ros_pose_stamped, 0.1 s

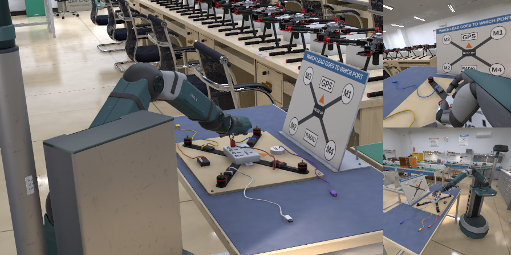R 284 -760 78, 63 -41 -66, -50 -87 6, 12, tips 17 28 107, 18 66 108, 6 43 73. Base. Camera -975 656 705, 68 -67 -30, -71 -70 -6
pose: {position: {x: 0.2836, y: -0.7603, z: 0.0779}, orientation: {x: 0.883, y: -0.223, z: 0.392, w: 0.132}}
gripper: {position: 0.0119}
thumb: {thumb_x: 0.0175, thumb_y: 0.0278, thumb_z: 0.1065}
index: {index_x: 0.0182, index_y: 0.0662, index_z: 0.1079}
middle: {middle_x: 0.0064, middle_y: 0.0432, middle_z: 0.0733}
base: {forward: 0.0000, left: 0.0000, turn_left: 0.000}

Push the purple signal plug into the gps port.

pose: {position: {x: 0.2716, y: -0.7591, z: 0.1072}, orientation: {x: 0.899, y: -0.215, z: 0.362, w: 0.121}}
gripper: {position: 0.0122}
thumb: {thumb_x: 0.0174, thumb_y: 0.0274, thumb_z: 0.1067}
index: {index_x: 0.0180, index_y: 0.0666, index_z: 0.1080}
middle: {middle_x: 0.0065, middle_y: 0.0432, middle_z: 0.0735}
